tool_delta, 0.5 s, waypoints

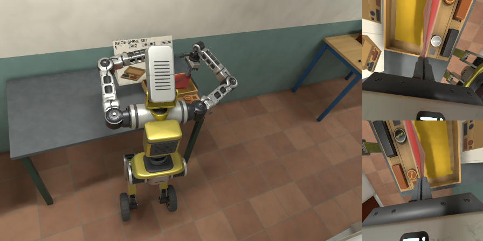R 236 1131 1316, -14 99 -6, -38 1 92, 2. L 41 1130 1230, 13 99 4, 40 -2 -92, 2. Base. Camera 1337, 13 77 62, 99 -17 0

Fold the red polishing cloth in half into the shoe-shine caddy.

R470503495499499499499 L529497504501501500498
